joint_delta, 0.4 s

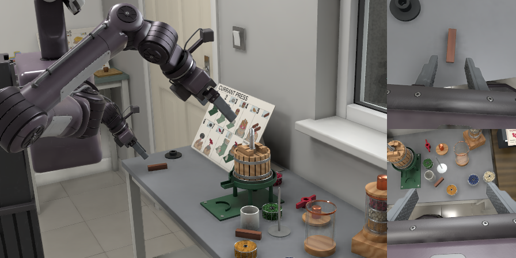R joints 69 124 -21 136 -71 35 -56, 350 -359 435, 63 14 -77, 13 -99 -7, 110. L joints 101 124 -131 136 -32 -24 -103, 343 368 72, 58 -5 -82, -9 -100 0, 43. Torso joints 689. Base. Camera -62 -1411 769, 30 90 -32, 94 -34 -5

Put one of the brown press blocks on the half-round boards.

R501500500500500500500500 L501493472486541501468500 B500500500
